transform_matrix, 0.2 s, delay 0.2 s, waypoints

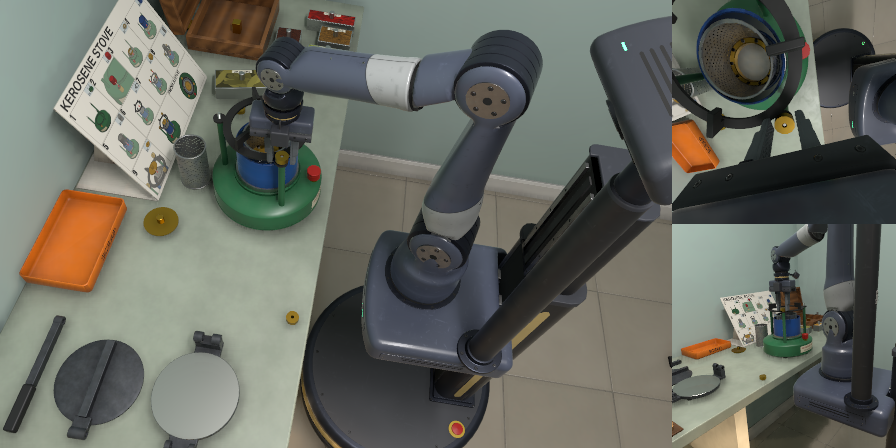R 388 -103 233, 1 0 -100, -100 -6 -1, 33. Base. Camera 266 554 1035, 0 -54 -84, -99 -13 9
matrix: 0.059 -0.998 0.006 0.388 -0.998 -0.059 -0.001 -0.103 0.002 -0.006 -1.000 0.233; gripper: 0.033
base: 0.000 0.000 0.000

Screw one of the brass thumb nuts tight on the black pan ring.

matrix: 0.152 -0.988 0.005 0.388 -0.988 -0.152 0.000 -0.102 0.001 -0.004 -1.000 0.233; gripper: 0.026
base: 0.000 -0.001 0.000
